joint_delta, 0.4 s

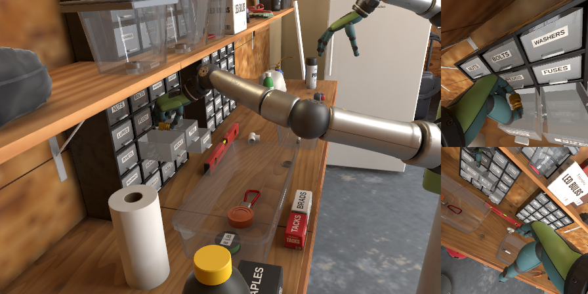R joints 143 23 -97 90 -68 78 -133, 462 0 423, 0 0 -100, 92 38 0, 96, tips 15 -12 123, 21 106 124, 4 106 125, -13 107 122, -28 104 102. L joints 113 45 -107 49 64 -61 64, 755 548 268, 34 7 -94, -60 -76 -27, 18, tips 15 -24 124, 15 -69 125, 6 -45 63, -10 -43 56, -22 -42 50. Camera -110 1143 653, 65 -63 -42, -71 -70 -6

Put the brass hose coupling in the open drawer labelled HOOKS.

R500499500500500500501500 L473478509456503521490485t501484496i502515496m500500500r500500500l501501501
